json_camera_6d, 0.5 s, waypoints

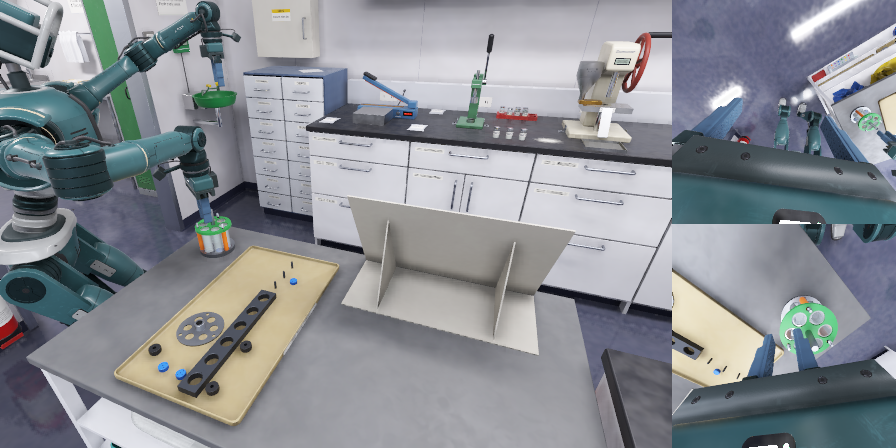R -349 -23 989, 2 87 49, -55 -40 74, 27. L -412 -505 1300, 2 87 49, 38 45 -81, 110. Base. Camera 592, -2 -87 -49
{"right": {"position": [-0.349, -0.023, 0.989], "rotation": [-0.838, 0.278, -0.469, -0.545, -0.403, 0.735], "gripper": 0.027}, "left": {"position": [-0.412, -0.505, 1.300], "rotation": [0.924, -0.200, 0.327, 0.383, 0.446, -0.809], "gripper": 0.110}, "base": [0.000, 0.000, 0.000]}

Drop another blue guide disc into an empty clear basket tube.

{"right": {"position": [-0.214, 0.035, 0.902], "rotation": [-0.878, 0.244, -0.411, -0.478, -0.421, 0.771], "gripper": 0.027}, "left": {"position": [-0.412, -0.505, 1.300], "rotation": [0.924, -0.200, 0.327, 0.383, 0.446, -0.809], "gripper": 0.110}, "base": [0.000, 0.000, 0.000]}
